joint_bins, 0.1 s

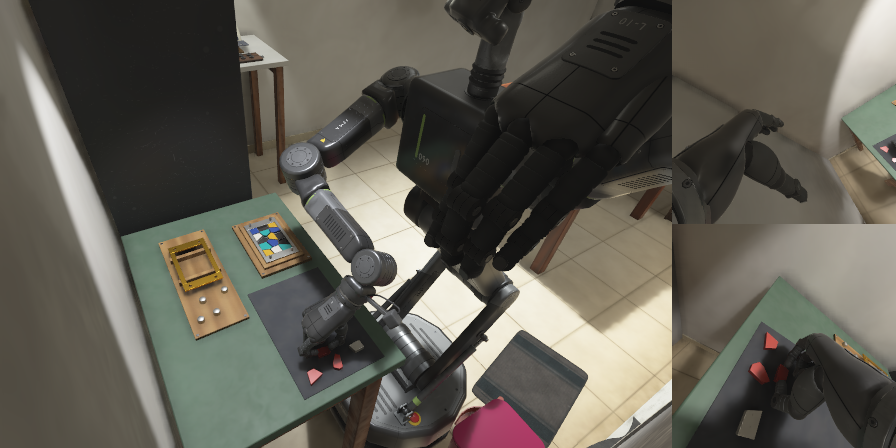R joints 70 -5 -98 84 -149 88 -80, 433 137 3, 3 0 -100, 100 -7 3, 11, tips 18 28 106, 17 65 108, 6 44 69, -10 41 61, -21 39 55. L joints -17 139 45 59 122 -87 6, 456 401 578, 0 0 -100, -100 0 0, 96, tips 15 12 123, 21 -106 124, 4 -106 125, -13 -107 122, -28 -104 102. Torso joints 339. Base. Camera 689 528 756, -43 -63 -65, -85 52 6

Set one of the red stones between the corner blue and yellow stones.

129 128 129 129 129 129 128 0 128 128 128 128 128 128 128 128 128 128 128 128 128 128 127 128 128 128 128 128 128 128 255 128 128 128 128 128 128 128 128 128 128 128 128 128 128 128 128 128 128 128
